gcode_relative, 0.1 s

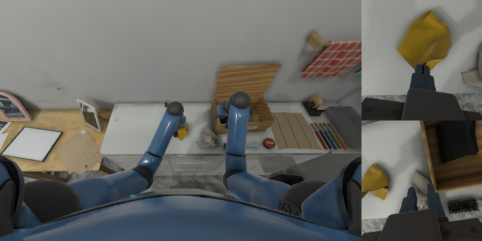R 528 -214 194, 31 10 -95, 3 -99 -10, 22. L 504 21 108, 14 -2 -99, -20 -98 -1, 1. Base. Head 0 58. Camera 99 0 832, 53 0 -85, 0 -100 0

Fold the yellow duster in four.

T2 G91 G1 X1.0 Y3.6 Z2.7 A-1.4 B0.3 C3.8 S3.0
